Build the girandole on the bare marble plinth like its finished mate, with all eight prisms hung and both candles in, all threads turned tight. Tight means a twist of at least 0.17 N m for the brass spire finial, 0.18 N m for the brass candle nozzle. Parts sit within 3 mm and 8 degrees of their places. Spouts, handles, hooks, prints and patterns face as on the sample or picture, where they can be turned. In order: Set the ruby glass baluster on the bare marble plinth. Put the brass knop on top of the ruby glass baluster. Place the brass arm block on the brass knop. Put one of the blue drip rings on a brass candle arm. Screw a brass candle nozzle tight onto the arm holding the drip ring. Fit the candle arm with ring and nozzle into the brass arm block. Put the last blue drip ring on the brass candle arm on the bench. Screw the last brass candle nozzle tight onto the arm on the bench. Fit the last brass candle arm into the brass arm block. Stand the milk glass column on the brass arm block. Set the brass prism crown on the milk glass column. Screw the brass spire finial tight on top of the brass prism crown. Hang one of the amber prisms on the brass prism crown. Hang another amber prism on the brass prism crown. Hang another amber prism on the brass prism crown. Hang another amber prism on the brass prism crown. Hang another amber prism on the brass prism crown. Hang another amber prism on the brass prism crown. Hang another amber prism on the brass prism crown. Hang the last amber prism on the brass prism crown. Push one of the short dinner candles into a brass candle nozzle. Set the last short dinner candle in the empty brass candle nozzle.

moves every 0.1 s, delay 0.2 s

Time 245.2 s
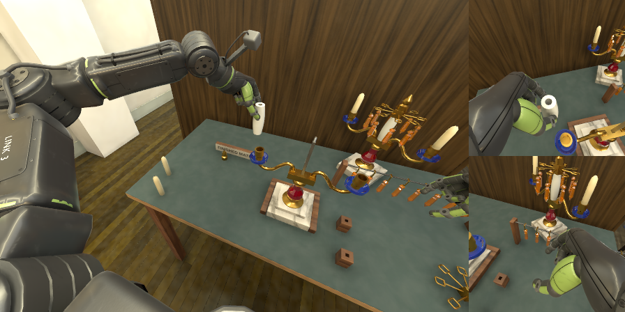C542 R619593311455587521541499591034t515513624i516580626m506543574r490540566l479539559e629567203 L520560362548587485469500405013t514472624i515432625m506455563r490458556l478458551e417532322 E524542

L537469469500504500500t503482495r500499500l500500499e531478503
L538470469500504499500e533478501
L536473470500504499500e533480499
L533476471500504499500e531482498
L524488479500503500500
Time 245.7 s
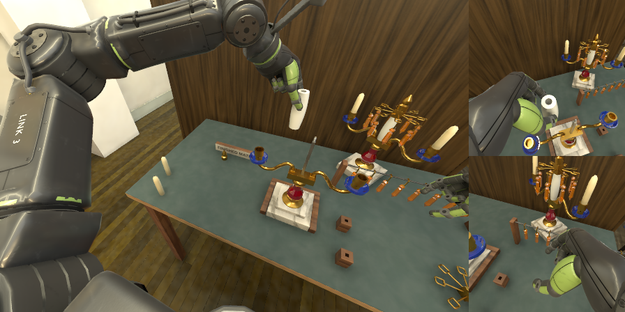C542 R619593311455587521541499591034t515513624i516580626m506543574r490540566l479539559e629567203 L541544345547586481462500407013t515472624i515432625m506455563r490457556l478458551e434520324 E524542

L512506489
L502513496
L498507499
hold
hold
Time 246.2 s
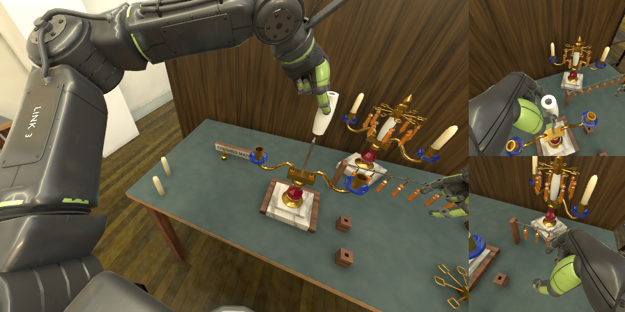C542 R618593311455587521541499591034t515513624i516580626m506543574r490540566l479539559e628567203 L548545339546586479460499408013t515472624i515432625m506455563r490457556l478458551e440519324 E524542

hold
L499499500
L498501500
L498502500
L498502500
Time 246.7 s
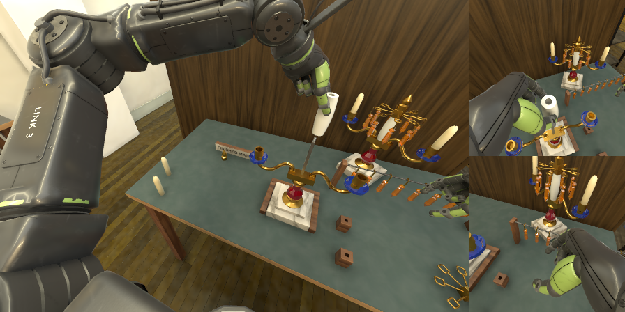C542 R618593311455587521541499591034t515513624i516580626m506543574r490540566l479539559e628567204 L548545339546586479460500409013t515472624i515432625m506455563r490457556l478458551e440519324 E524542

L498502500501500500500
L498503500
L498504499
L498504499
L499504499
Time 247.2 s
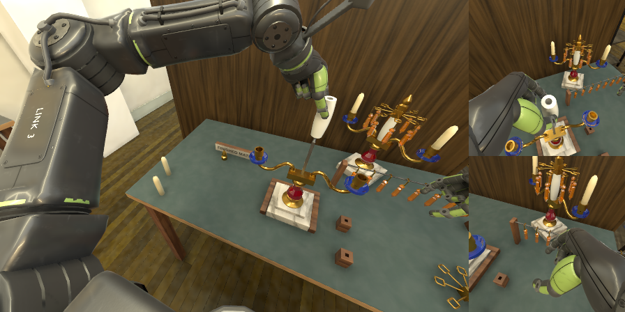C542 R618593311455587521541499591034t515513624i516580626m506543574r490540566l479539559e628567204 L548547340546587480460500409013t515472624i515432625m506455563r490457556l478458551e439520325 E524542

L499504499
L498504499
L498504500
L498504499
L499504499
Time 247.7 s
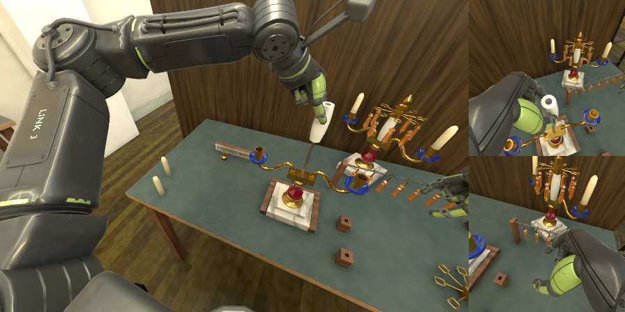C542 R618593311455587521541499591034t515513624i516580626m506543574r490540566l479539559e628567204 L548551340546587480460500408013t515472624i515432625m506455563r490457556l478458551e439521325 E524542

L499504499
hold
L498500500
hold
hold
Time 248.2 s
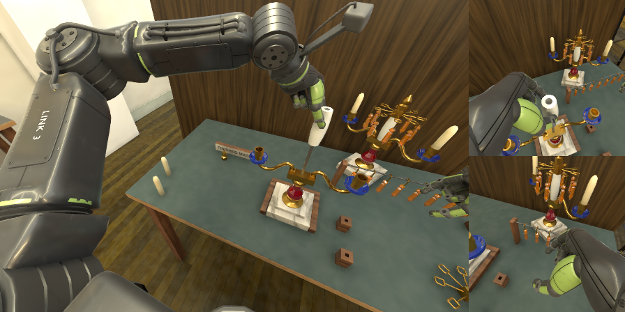C542 R618593311455587521541499591034t515513624i516580626m506543574r490540566l479539559e628567203 L548553339546587480460500409013t515472624i515432625m506455563r490457556l478458551e439522326 E524542

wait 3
L498499500
hold
hold
L498510499
L498523499t501482494e498508503
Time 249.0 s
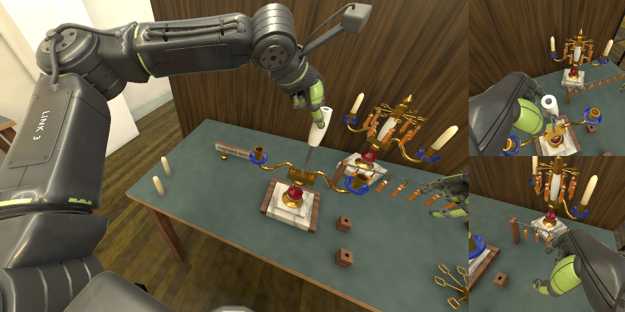C542 R618593311455587521541499591034t515513624i516580626m506543574r490540566l479539559e628567204 L548553340546587480460500409013t516472624i515432625m506455563r490457556l478458551e439522326 E524542

L498534500e499512505
L498539500e500515506
L498540500e500516506
L498537500
L498528500
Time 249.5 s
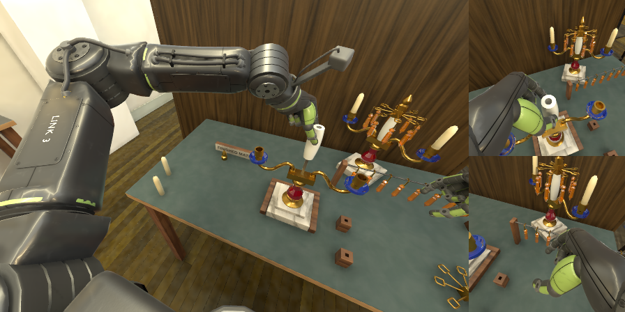C542 R618593311455587521541499591034t515513624i516580626m506543574r490540566l479539559e628567204 L548569340546587480460500409013t515472624i515432625m506455563r490457556l478458551e438529328 E524542

L498519500
L499509500
hold
hold
hold
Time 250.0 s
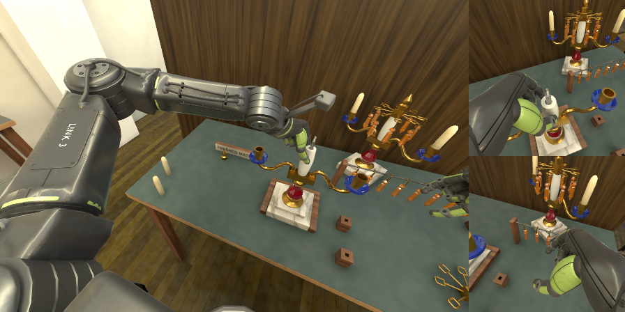C542 R618593311455587521541499591034t515513624i516580626m506543574r490540566l479539559e628567204 L548581340546587480460500408013t515472624i515432625m506455563r490457556l478458551e439534330 E524542

E492500
E468500
E435500
E404500
E386500
E387500
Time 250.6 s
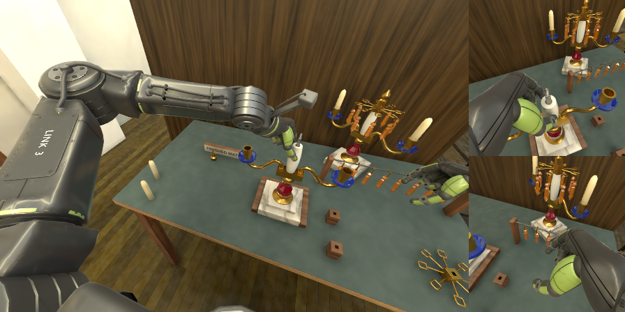C542 R603593330452587514526499597034t515513624i516580626m506543574r490540566l479539559e631567225 L529581346548587488475500403013t515472624i515432625m506455563r490457556l478458551e423534319 E515542

E408500
E442500
hold
hold
hold
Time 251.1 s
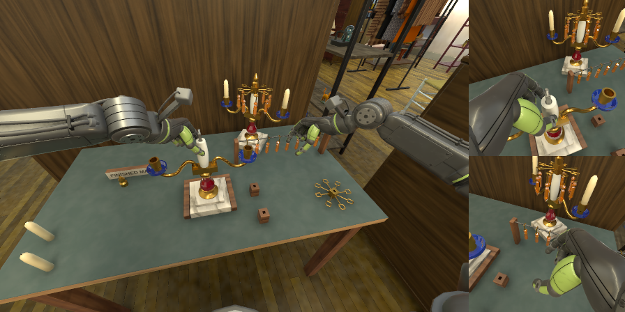C542 R541593368451587489476499597034t515513624i516580626m506543574r490540566l479539559e616567289 L468581346548587513525500403013t515472624i515432625m506455563r490457556l478458551e388534271 E486542

hold
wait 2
Rt500506500i500495500 L499499498t500486496i502513497
Rt500510500 Lt500495499i501505499
Rt500505500i500495500 Lt500501500i500499500
Rt500504500i500494500 L499499499t500503500i499497500
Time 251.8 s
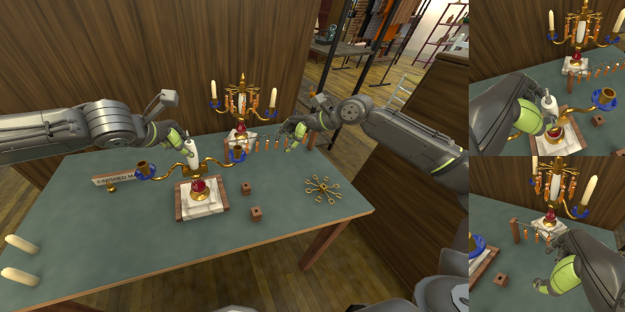C542 R539593368452587488475499597028t515517625i516577626m506543574r490540566l479539559e615567291 L467581346548587513526500404013t515472624i516432625m506455563r490457556l478458551e388534270 E485542

Rt500501500i500497500 Lt500505500i500495500
Rt500507499i500492499m500500499r500500499l500500499 Lt500509500i500493500m500501505r500502503l501501504
Rt500502499i500496499m500501500r501500500l501500500 Lt500507500i500496500m500502507r500502506l500501503
Rt500508498i500491498m500500498r500500498l500500499 Lm500501509r500501504l501502506
R501499499t499499500i499502500m500500501r500500501l500500501 L498498498t500501500m500500506r500500502l500501503
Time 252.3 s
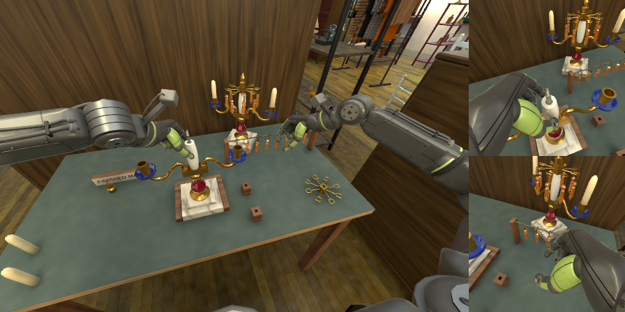C542 R539593368452587488475499597017t516524624i516569625m506543574r490540566l479539559e615567291 L466581346548587513526500404025t515481624i515425625m506457567r490459559l478459553e388534270 E485542

R510504498500498500500 L490495496m500499504r500500502
R520510497500496500500r500500501 L479490493l500500502
R531515496500495500500t500498501 L471486491m500500502r500500502e484496478
R538519496500494501500 L468485490m500500501r500500502
R543522496500493501500 L472487491r500500502l501500502
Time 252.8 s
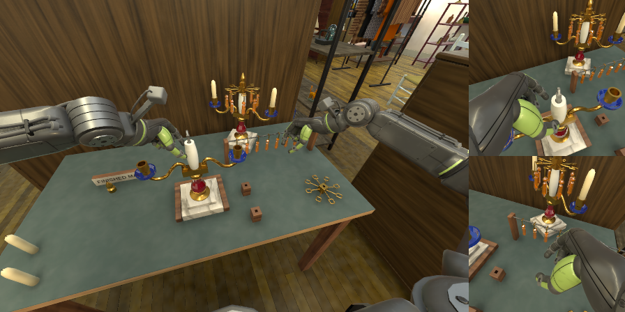C542 R548597367452587486470499595019t515523624i515570625m506543574r490540566l478539560e618566286 L459578344548587514526500404026t515482624i515425625m506456574r490459563l478461557e383533263 E485542

R547524496500492501500 L479490493r500500502
R548525496500492501500 L488494497
R548526496499492500500 Lr500501501
R547526496499492500500 L499499499r500501501
R545526495500491500500
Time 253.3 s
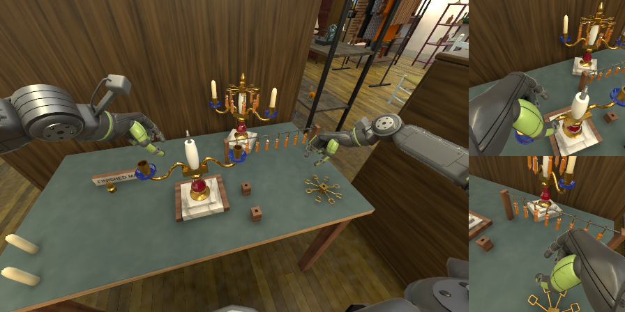C542 R573611366453586478457500590019t515523625i515570625m506543574r490540566l478539560e621566281 L450574342548587513526500403026t515482624i515425625m506457574r490459565l479461559e378533257 E485542

R540525494500492500500
R532523493500494500500
R515521492500496500500
R500518492
R496510494
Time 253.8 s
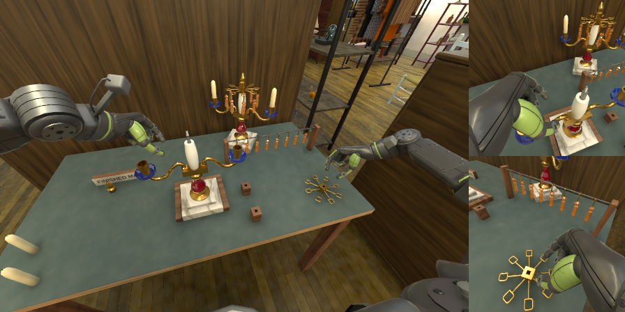C542 R592625362455585472446500584019t515523625i515570625m506543574r490540566l478539560e618572284 L449574341548587513526500404026t515482624i515425625m506457574r490460566l479461559e378533256 E485542

hold
hold
hold
R494503496
R489509493
R487513491
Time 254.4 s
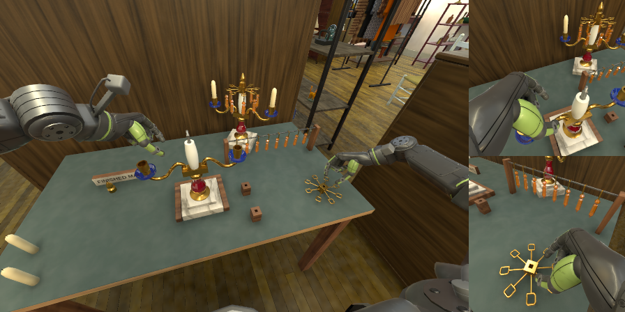C542 R591628361456585472446500584019t515523625i515570625m506543574r490540566l478539560e618573283 L449574341548587513526500404026t515482624i515425625m506457574r490460566l479461559e378533256 E485542

R489514492
R491513494
R493511495e500500500
R495506496
hold
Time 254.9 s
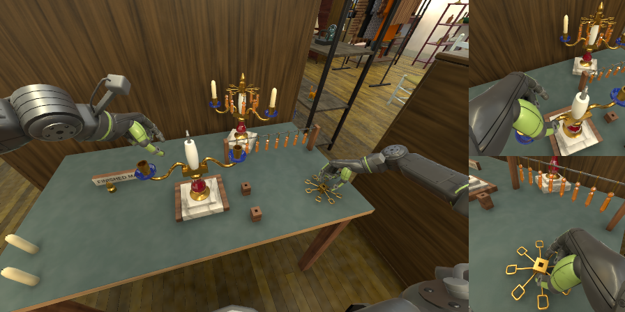C542 R585636358456585472446500584019t515523625i515570625m506543574r490540566l478539560e619573281 L450574341548587513526500404026t515482624i515425625m506457574r490460566l479461559e378533256 E485542

hold
hold
Rt500506500i500496500
hold
Rt500506500i500496500
Rt500505500i500496500
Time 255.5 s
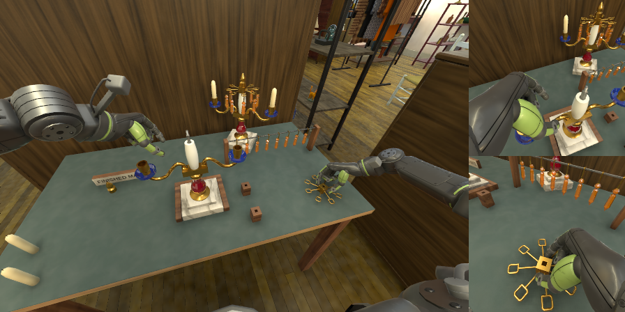C542 R585637357456585472446500584014t515526625i515568625m506543574r490540566l478539560e619573281 L450574341548587513526500404026t515482624i515425625m506457574r490460566l479461559e378533256 E485542

Rt500505500i500495500
Rt500503500i501500500
Rt501508498i501493498m500500499r500500499l501500499
Rt501515495i502485496m500500497r500500497l501500497
Rt502520493i503479493
Rm500500497r500500497l501500497
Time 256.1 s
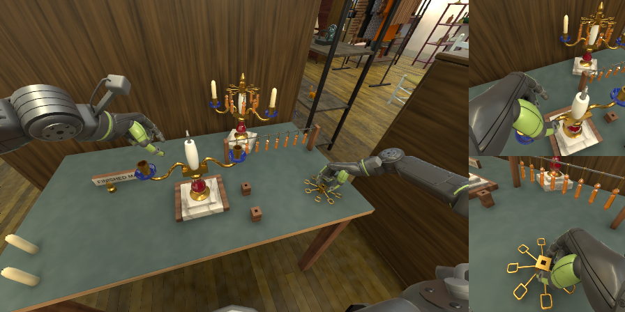C542 R585637357456585472446500584010t515530625i515567625m506543573r490540565l479539559e619573281 L450574341548587513526500404026t515482624i515425625m506457574r490460566l479461559e378533256 E485542

Rt502521493i503479493m500500497r500500497l501500498
Rt501517495i502482495m500500497l500500498
Rt500511497i501489497m500500497r500500497l500500498
Rt501511497i502489497m500500497l500500498
Rt501512497m500500497r500501497l500501498
R499492499i502488497m500500497r500501497l500501498
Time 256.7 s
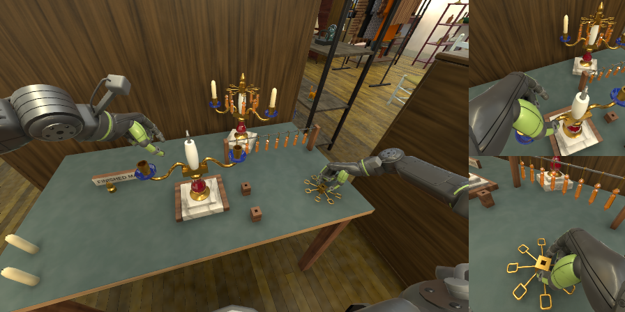C542 R585637357456585472446500584010t515530625i515566625m507544568r490540560l479539554e619573281 L450574341548587513526500404026t515482624i515425625m506457574r490460566l479461559e378533256 E485542

R497479499t501513496i502487496m500500497l500501498
R489466499500501500500t502514496i502486496r500501498
R476459498500503500500t502516495i502485495m500501498l500501499 L499499498
R465457496500505500500t502518495i502483495r499501499
R458457495500505500500t502520494i503481494m500501499r499501499
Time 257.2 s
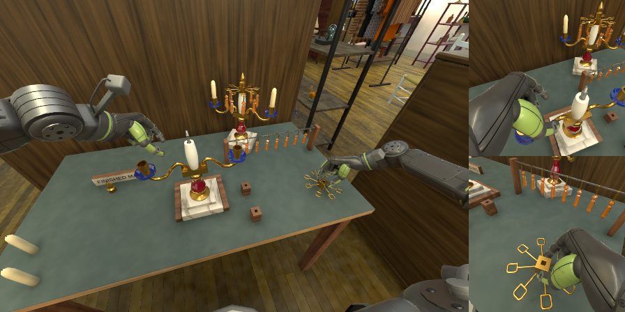C542 R580625357455585473448500585010t515530625i515566625m507544564r490542557l478541552e622567278 L449574341548587513526500404026t515482624i515425625m506457574r490460566l479461559e378533256 E485542

R455457496501506500500t502521493i503480494
R454459496500506501500
R453459495500506501500r500501500
R452459496500507500500
R452459496500507500500
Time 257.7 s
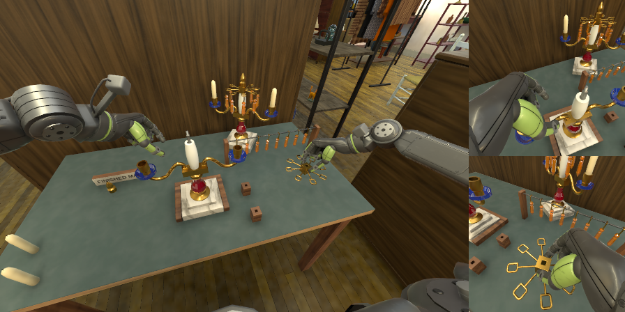C542 R553601355452585479458499591010t515530625i515566626m507545563r490543556l478541551e623561277 L450574341548587513526500404026t515482624i515425625m506457574r490460566l479461559e378533256 E485542

R452460495500507501500
R452461495500507501500
R452462495500506501500e479508533
R451462495500506501500e472504539
R450462494500507500500e467501542
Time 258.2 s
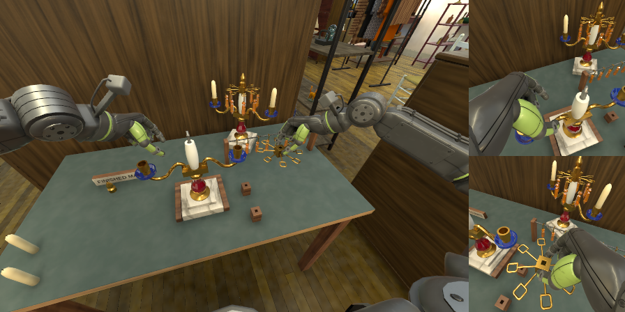C542 R529582354450585484468499595010t515530625i515566626m507545563r490543556l478542551e616566289 L450574341548587513526500404026t515482624i515425625m506457574r490460566l479461559e378533256 E485542

R449464494500507500500e462497543
R448466494500507501500
R447468493500507501500
R446470492500506500500
R446471492500504500500
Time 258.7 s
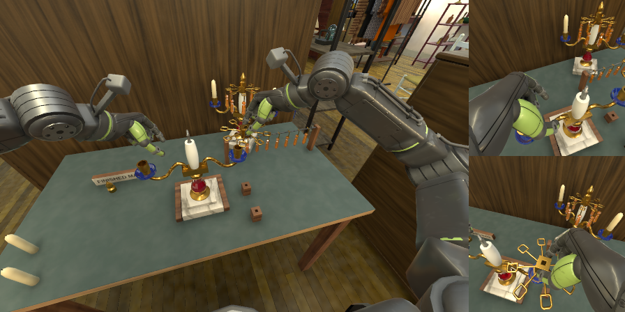C542 R501563351447585491481499598010t515530625i515566626m507545563r490543556l478542551e595563312 L450574341548587513526500404026t515482624i515425625m506457574r490460566l479461559e378533256 E485542

R446471492
R448476491500497501500
R452482492500492501500
R466495494500491500500
R484511497
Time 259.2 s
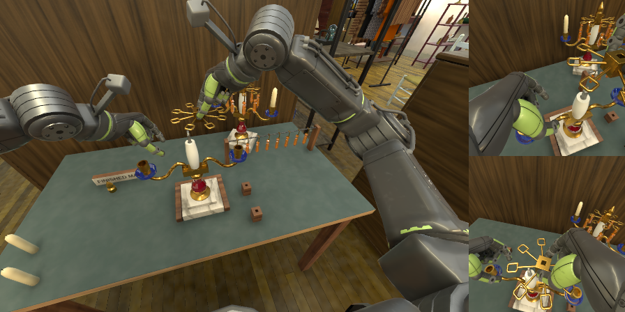C542 R473550347448585489479499598010t515530625i515566626m507545563r490543556l478542551e567554324 L450574341548587513526500404026t515482624i515425625m506457574r490460566l479461559e379533256 E485542

R497516498e504508500
R502509499e504505499
Re502501500
hold
R501499499
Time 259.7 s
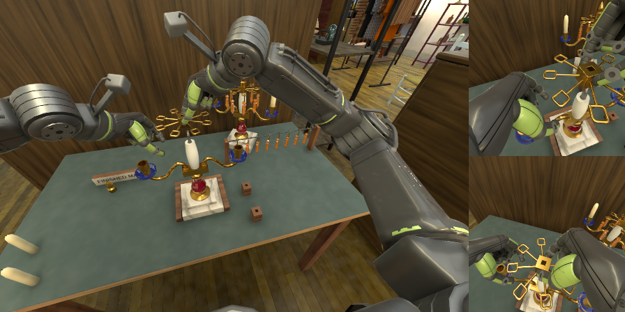C542 R468555346448585487475499597010t515530625i515566626m507545563r490543556l478542551e565556324 L450573341548587513526500404026t515482624i515425625m506457574r490460566l479461559e379533256 E485542

hold
R502501499501500499500
R503502499501500497500
R503502498
R502501498500500498500
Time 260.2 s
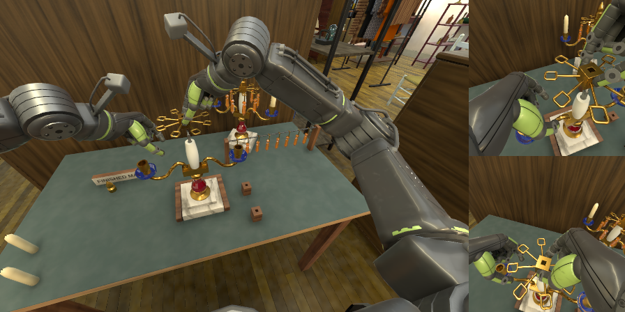C542 R469556346450586488475499597010t515530625i515566626m507545563r490543556l478542551e565555324 L450573341548587513526500404026t515482624i515425625m506457574r490460566l479461559e379533256 E485542

R502503499
R501504499
R501505499
R501504499
R501504499
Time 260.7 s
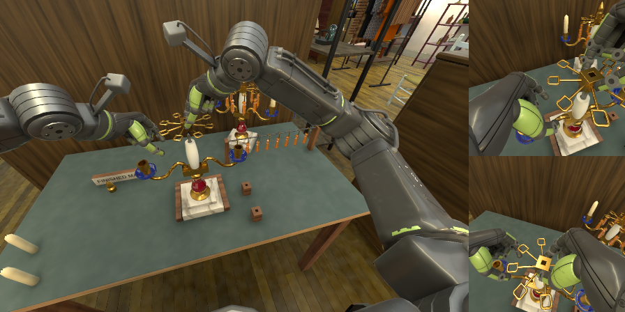C542 R469559346452587488475500597010t515530625i515566626m507545563r490543556l478542551e566556324 L450573341548587513526500404026t515482624i515425625m506457574r490460566l479461559e379533256 E485542

R500504499
R500504499
R501504499
R501504499
R501504499
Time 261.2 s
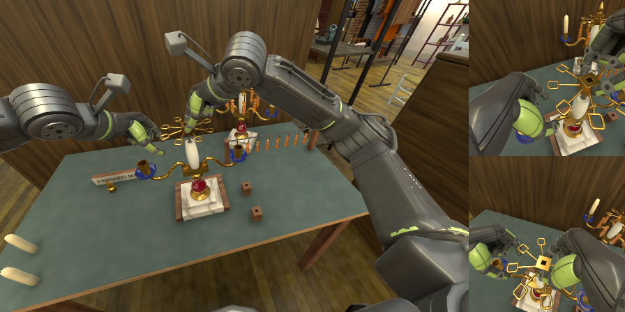C542 R469561346452587488475500597010t515530625i515566626m507545563r490543556l478542551e566558324 L450573341548587513526500404026t515482624i515425625m506457574r490460566l479461559e379533256 E485542

R501503499
hold
hold
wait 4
R502499499
hold
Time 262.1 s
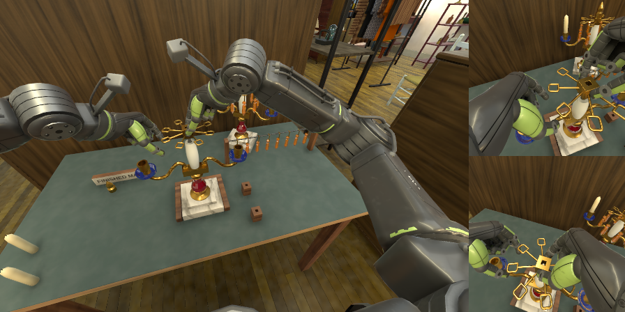C542 R469563346452587488475500597010t515530625i515566626m507545563r490543556l478542551e567559324 L450573341548587513526500404026t515482624i515425625m506457574r490460566l479461559e379533256 E485542

hold
R501503500
R501509499
R501510499
R501507499
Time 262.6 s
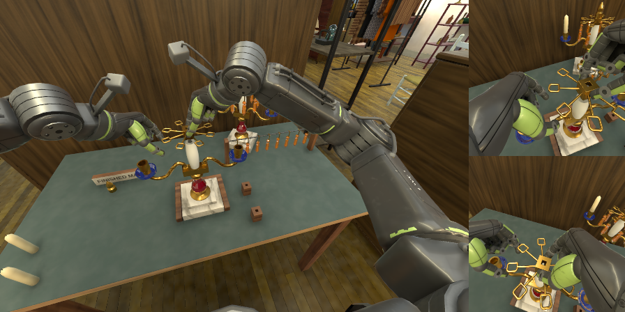C542 R469566346452587488475500597010t515531625i515566626m507545563r490543556l478542551e567561324 L450573341548587513526500404026t515482624i515425625m506457574r490460566l479461559e379533256 E485542

R501503499
hold
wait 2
Lt500503501i500495501m500500504
Lt500512502i503485502m499495523
Lt500522501i504479501m498472544
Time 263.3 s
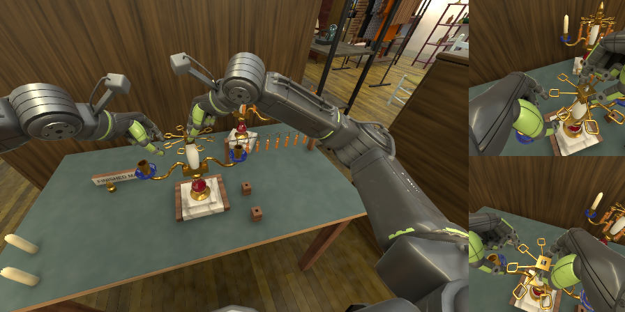C542 R469568346452587488475500597010t515531625i515566626m507545563r490543556l478542551e568562324 L450573341548587513526500404027t515482624i515424625m506457575r490460566l479461559e379533256 E485542

Rt503520494i504479493 Lt500525498i507476498m498448544
Lt500518496i506484497m500448526
Lt500510497m503463507
Lt500504499m502482500
hold
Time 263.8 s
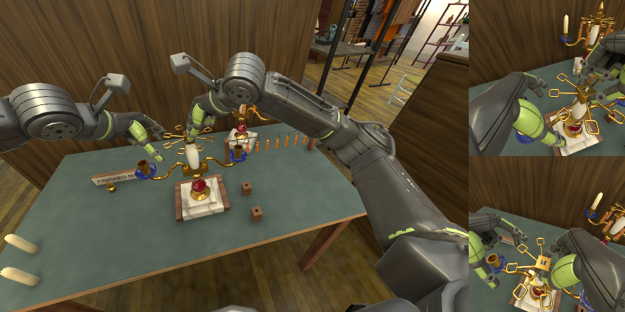C542 R469568346452587488475500597010t515530625i516566626m507545563r490543556l478542551e568562324 L450573341548587513526500404096t515511623i523395624m505401625r490460566l479461559e379533256 E485542

hold
hold
R501499499t502515495i502484495
Rt500505499i500495499
Rt500499500i500501500
Rt500497500i500503500
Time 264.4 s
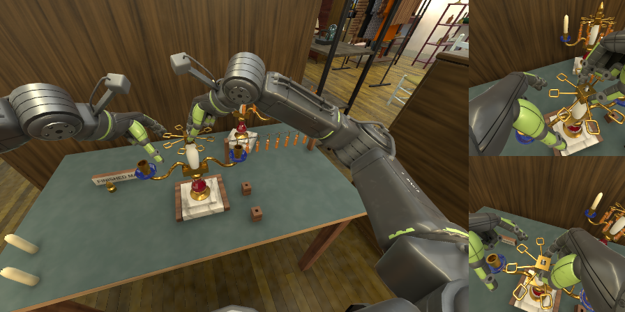C542 R469568346452587488475500597011t515530625i516566626m507545563r490543556l478542551e568562324 L450573341548587513526500404096t515512623i523394624m506393625r490460566l479461559e379533256 E485542

Rt500495500i500505500
Rt500492499i500506499m500499505r500498503l500499501
Rt500495500i499503500m500499506r500497504l501498505
Rt500498500i499500500m500500506r500498506l500499504
R501497499m500500506l500499503 L499499499
